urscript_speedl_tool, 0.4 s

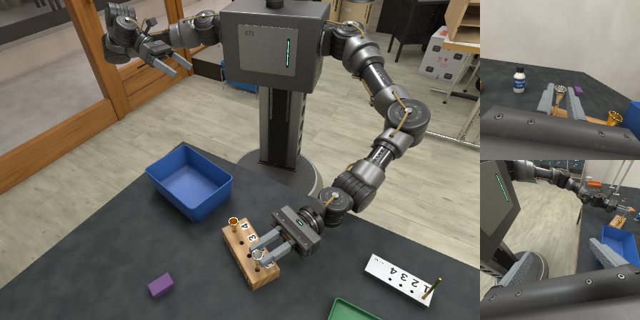R -214 418 894, 80 48 -35, -25 -26 -93, 110. L 10 560 316, -83 0 -56, -56 -2 83, 24. Camera 1434, -4 68 73, 100 5 0

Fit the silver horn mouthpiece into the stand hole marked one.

speedl(in_tool([0.000, 0.000, 0.000, 0.00, 0.00, 0.00]), a=5) # right
rq_move(0) # right
speedl(in_tool([-0.024, 0.001, -0.001, 0.00, 0.00, 0.00]), a=5) # left
rq_move(255) # left
